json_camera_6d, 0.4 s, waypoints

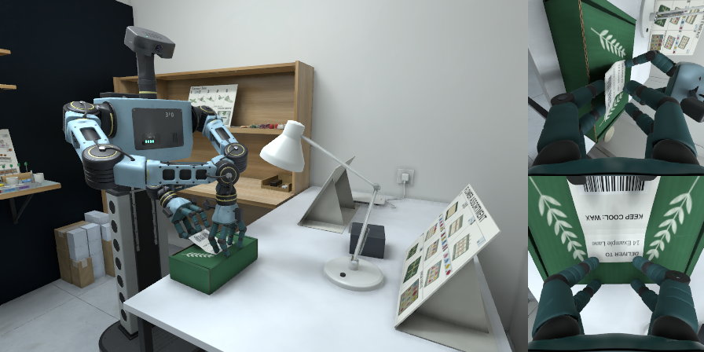R -106 207 849, 1 98 20, 52 -18 83, 43, tips 18 -30 130, 19 30 131, -19 30 131, -19 -30 131. L -202 172 901, 73 61 -31, 46 -77 -44, 25, tips 18 21 131, 19 -20 131, -19 -20 131, -19 21 131. Base. Camera 1212, 1 -98 -21
{"right": {"position": [-0.106, 0.207, 0.849], "rotation": [-0.851, -0.101, 0.515, 0.525, -0.177, 0.833], "gripper": 0.043, "thumb": [0.018, -0.030, 0.130], "index": [0.019, 0.030, 0.131], "middle": [-0.019, 0.030, 0.131], "ring": [-0.019, -0.030, 0.131]}, "left": {"position": [-0.202, 0.172, 0.901], "rotation": [0.504, -0.178, 0.845, 0.462, -0.770, -0.439], "gripper": 0.025, "thumb": [0.018, 0.021, 0.131], "index": [0.019, -0.020, 0.131], "middle": [-0.019, -0.020, 0.131], "ring": [-0.019, 0.021, 0.131]}, "base": [0.000, 0.000, 0.000]}

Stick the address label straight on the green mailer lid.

{"right": {"position": [-0.106, 0.212, 0.850], "rotation": [-0.852, -0.116, 0.511, 0.523, -0.175, 0.834], "gripper": 0.043, "thumb": [0.018, -0.030, 0.130], "index": [0.019, 0.030, 0.131], "middle": [-0.019, 0.033, 0.132], "ring": [-0.019, -0.028, 0.131]}, "left": {"position": [-0.177, 0.141, 0.960], "rotation": [0.507, -0.177, 0.844, 0.555, -0.682, -0.477], "gripper": 0.070, "thumb": [0.019, 0.043, 0.131], "index": [0.019, -0.043, 0.131], "middle": [-0.019, -0.057, 0.128], "ring": [-0.019, 0.043, 0.131]}, "base": [0.000, 0.000, 0.000]}
